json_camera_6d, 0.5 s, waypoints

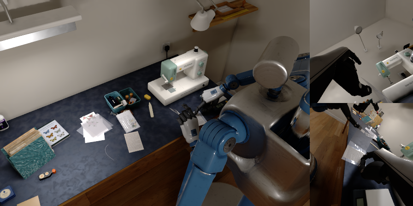R 367 56 1836, -11 71 70, -98 5 -20, 0, tips 46 110 134, 41 156 172, 8 57 91, -14 53 84, -31 54 77. L 177 65 1603, -39 -55 74, 3 80 61, 67, tips 22 -6 177, 21 -127 178, 9 -62 105, -14 -58 93, -31 -56 85. Camera 1328, 3 -71 -70
{"right": {"position": [0.367, 0.056, 1.836], "rotation": [0.174, 0.703, -0.689, -0.979, 0.046, -0.200], "gripper": 0.000, "thumb": [0.046, 0.110, 0.134], "index": [0.041, 0.156, 0.172], "middle": [0.008, 0.057, 0.091], "ring": [-0.014, 0.053, 0.084], "little": [-0.031, 0.054, 0.077]}, "left": {"position": [0.177, 0.065, 1.603], "rotation": [0.919, -0.262, 0.293, 0.034, 0.795, 0.605], "gripper": 0.067, "thumb": [0.022, -0.006, 0.177], "index": [0.021, -0.127, 0.178], "middle": [0.009, -0.062, 0.105], "ring": [-0.014, -0.058, 0.093], "little": [-0.031, -0.056, 0.085]}}

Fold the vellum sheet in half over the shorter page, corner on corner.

{"right": {"position": [0.369, 0.058, 1.839], "rotation": [0.176, 0.704, -0.688, -0.980, 0.061, -0.188], "gripper": 0.000, "thumb": [0.047, 0.111, 0.134], "index": [0.040, 0.151, 0.174], "middle": [0.008, 0.057, 0.091], "ring": [-0.014, 0.054, 0.083], "little": [-0.031, 0.054, 0.077]}, "left": {"position": [0.197, 0.049, 1.605], "rotation": [0.920, -0.261, 0.292, 0.033, 0.794, 0.606], "gripper": 0.067, "thumb": [0.022, -0.005, 0.177], "index": [0.021, -0.127, 0.178], "middle": [0.009, -0.062, 0.105], "ring": [-0.014, -0.058, 0.093], "little": [-0.030, -0.056, 0.085]}}
